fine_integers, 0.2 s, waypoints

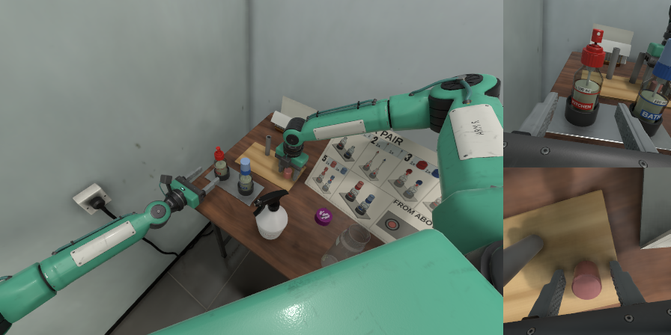R 577 -324 24, 0 -1 -100, -86 -50 1, 56. L 616 -22 82, 58 -80 -13, -81 -59 0, 73. Base. Head -18 49. Camera 129 -25 668, 62 -20 -76, -31 -95 0
57685,-32362,2439,27180,-15611,5,5584,61618,-2236,8167,17738,-9049,15620,7252,0,0,0,-3192,8615

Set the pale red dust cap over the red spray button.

57693,-32354,2452,27186,-15613,16,5584,61617,-2214,8174,17730,-9042,15623,7252,3,-3,-1,-3192,8615
